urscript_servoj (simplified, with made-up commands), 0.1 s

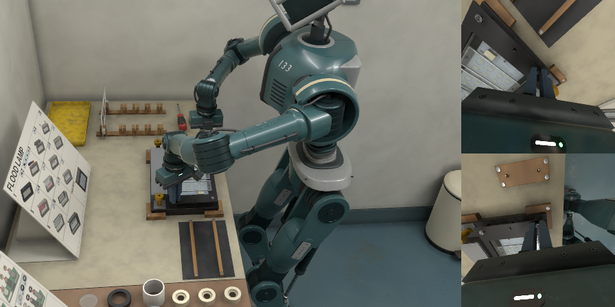R joints 32 54 -64 128 50 -91 150, 301 -201 65, 1 -1 -100, -99 -10 -1, 7. L joints 86 25 -118 99 -99 61 -158, 415 91 64, 0 0 -100, 82 57 0, 8. Torso joints 452. Base. Camera 462 1297 1124, -14 -80 -59, -99 12 7
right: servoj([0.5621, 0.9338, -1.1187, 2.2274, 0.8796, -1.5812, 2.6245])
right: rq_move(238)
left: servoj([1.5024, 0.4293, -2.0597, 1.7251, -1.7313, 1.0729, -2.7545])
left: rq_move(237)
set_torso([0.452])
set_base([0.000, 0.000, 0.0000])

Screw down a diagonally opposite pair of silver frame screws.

right: servoj([0.5599, 0.9378, -1.1181, 2.2294, 0.8795, -1.5790, 2.6237])
right: rq_move(203)
left: servoj([1.5031, 0.4274, -2.0579, 1.7238, -1.7290, 1.0746, -2.7550])
left: rq_move(201)
